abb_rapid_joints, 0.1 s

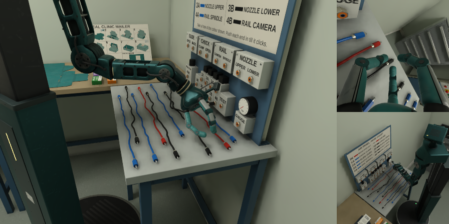R joints 61 3 87 -2 -41 104, 225 -456 65, -32 -74 -59, -94 17 30, 27, tips 0 -22 152, 19 11 153, -19 11 152. Torso joints 812. Base. Camera -360 -697 444, 73 50 -46, 57 -82 2
MoveAbsJ [60.8,2.9,87.3,-1.6,-40.6,103.5], vmax, fine, tool0;
g_MoveTo 26.8;
Set_thumb [0.0,-21.6,152.4];
Set_index [18.7,10.8,152.8];
Set_middle [-19.0,11.0,152.4];
Set_torso [812.2];
Set_base [0.0,0.0,0.0];

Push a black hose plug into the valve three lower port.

MoveAbsJ [60.3,8.5,80.7,-10.6,-44.5,116.2], vmax, fine, tool0;
Set_index [19.0,11.0,153.0];
Set_middle [-19.0,11.5,152.5];
